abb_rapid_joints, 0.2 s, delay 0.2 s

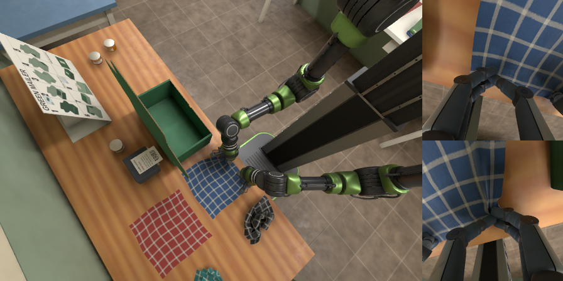R joints 8 -13 100 40 -83 93, 386 -192 14, 0 0 -100, -26 -97 0, 0, tips 0 -3 139, 12 6 143, -12 8 144. L joints -36 -4 92 29 -57 132, 382 -53 16, 1 0 -100, 25 -97 0, 0, tips 0 0 144, 12 -1 146, -12 -1 146. Torso joints 708. Base. Camera 666 -113 934, -28 -19 -94, -79 60 12
T_ROB_R: MoveAbsJ [7.8,-13.4,99.8,40.0,-82.6,93.0], vmax, fine, tool0;
T_ROB_R: g_MoveTo 0.0;
T_ROB_R: Set_thumb [0.0,-2.8,139.5];
T_ROB_R: Set_index [11.5,5.9,143.3];
T_ROB_R: Set_middle [-11.5,7.7,143.8];
T_ROB_L: MoveAbsJ [-36.1,-4.4,91.6,28.7,-57.4,131.5], vmax, fine, tool0;
T_ROB_L: g_MoveTo 0.0;
T_ROB_L: Set_thumb [0.0,0.3,143.7];
T_ROB_L: Set_index [11.5,-0.5,145.9];
T_ROB_L: Set_middle [-11.5,-1.0,145.6];
Set_torso [708.2];
Set_base [0.0,0.0,0.0];

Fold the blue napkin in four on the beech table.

T_ROB_R: MoveAbsJ [7.9,-13.4,99.6,40.1,-82.4,92.9], vmax, fine, tool0;
T_ROB_R: Set_thumb [0.0,12.9,130.2];
T_ROB_R: Set_index [11.5,-8.7,135.5];
T_ROB_R: Set_middle [-11.5,-9.2,135.7];
T_ROB_L: MoveAbsJ [-36.0,-4.3,91.2,28.7,-57.2,131.4], vmax, fine, tool0;
T_ROB_L: Set_thumb [0.0,-24.4,126.5];
T_ROB_L: Set_index [11.5,21.5,132.9];
T_ROB_L: Set_middle [-11.5,19.8,133.4];
